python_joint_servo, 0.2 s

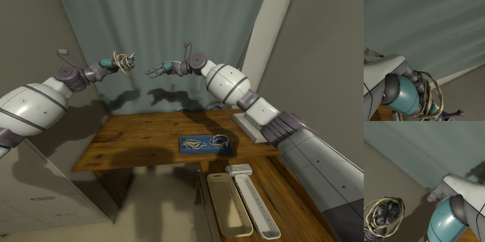R joints 93 21 -57 75 109 -48 49, 817 164 584, -40 88 -25, 91 38 -14, 85, tips 21 -14 152, 22 130 153, 8 54 93. L joints 75 56 -39 90 142 -37 33, 788 242 648, -9 -99 14, -100 9 0, 0, tips 22 -53 153, 31 -65 156, 6 -57 153. Torso joints 521. Base. Head 0 36. Camera 173 0 751, 81 0 -58, 0 -100 0
right.servo_j([1.623, 0.368, -1.000, 1.311, 1.905, -0.846, 0.858])
right.gripper.move(0.085)
right.move_thumb(0.021, -0.014, 0.152)
right.move_index(0.022, 0.130, 0.153)
right.move_middle(0.008, 0.054, 0.093)
left.servo_j([1.301, 0.979, -0.687, 1.577, 2.481, -0.646, 0.576])
left.gripper.move(0.000)
left.move_thumb(0.022, -0.053, 0.153)
left.move_index(0.031, -0.065, 0.156)
left.move_middle(0.006, -0.057, 0.153)
torso.move(0.521)
base.move(0.000, 0.000, 0.000)
head.move(0.002, 0.621)

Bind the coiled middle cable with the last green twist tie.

right.servo_j([1.630, 0.397, -1.009, 1.323, 1.887, -0.868, 0.854])
right.gripper.move(0.076)
right.move_thumb(0.021, -0.004, 0.153)
right.move_index(0.022, 0.126, 0.154)
left.servo_j([1.307, 0.971, -0.695, 1.579, 2.471, -0.638, 0.581])
left.move_thumb(0.023, -0.065, 0.148)
left.move_index(0.029, -0.052, 0.151)
left.move_middle(0.005, -0.057, 0.152)
